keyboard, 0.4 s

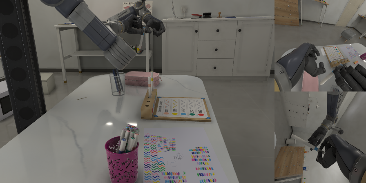R 38 94 1237, 96 26 9, 3 -43 90, 1, tips 17 35 106, 19 57 108, 6 45 63, -10 43 56, -22 42 51. L 83 120 1269, -22 63 -74, -97 -12 19, 14, tips 17 -27 106, 17 -67 108, 7 -44 74, -10 -40 66, -21 -39 60. Base. Camera 404, -1 33 95, 100 3 0

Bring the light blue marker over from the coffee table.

R> d39 f5 s13 i11 e10 l11 x1 thumb 0 -1 1
